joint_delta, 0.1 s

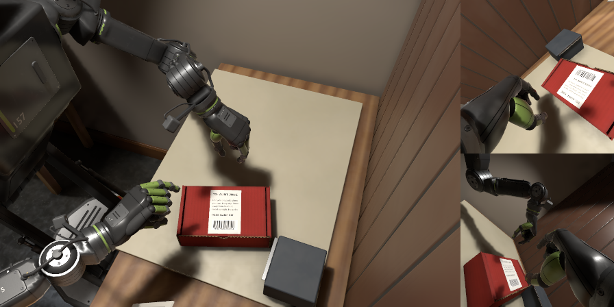R joints 56 64 -77 123 -17 3 69, 435 -72 201, 48 56 -68, 15 71 69, 40, tips 15 9 124, 15 84 126, 7 44 74, -10 40 66, -21 39 60. L joints 44 25 -40 114 26 -100 42, 502 118 158, 0 0 -100, -100 8 0, 17, tips 15 -24 124, 16 -69 125, 7 -43 73, -10 -40 65, -22 -39 59. Torso joints 436. Base. Camera 710 -359 895, -23 53 -81, 93 36 -3

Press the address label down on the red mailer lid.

R691547310532536486576501t500499500i500500500m500500500r500500500l500500500 L511425447467418467569504t500503500i499497500m500500501r500500501l500500501 B500500500
